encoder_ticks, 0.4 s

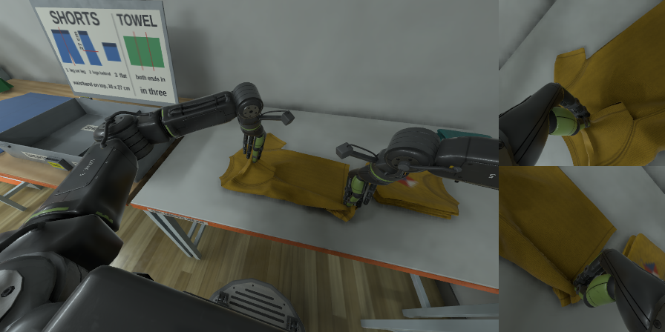R joints 116 47 -121 117 -92 67 -112, 416 -188 36, -39 0 -92, 92 -2 -39, 0, tips 16 42 122, 21 48 125, 6 47 126, -12 47 122, -27 49 110. L joints 83 33 -77 96 70 -90 57, 504 111 54, -33 2 -94, -94 6 33, 0, tips 15 -40 126, 22 -52 126, 6 -50 127, -12 -47 122, -27 -49 110. Torso joints 291. Base. Camera 99 21 460, 65 18 -73, 27 -96 0
3372,2587,671,3375,996,2816,779,0,16,42,122,21,48,125,6,47,126,-12,47,122,-27,49,110,2997,2423,1177,3142,2849,1018,2696,0,15,-40,126,22,-52,126,6,-50,127,-12,-47,122,-27,-49,110,291,0,0,2048

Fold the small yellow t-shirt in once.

3367,2583,673,3365,1006,2817,768,0,20,66,109,19,29,116,5,38,120,-12,48,122,-28,50,110,2994,2419,1176,3132,2850,1018,2694,0,20,-78,106,19,-31,117,5,-38,120,-12,-48,122,-27,-50,110,291,0,0,2048
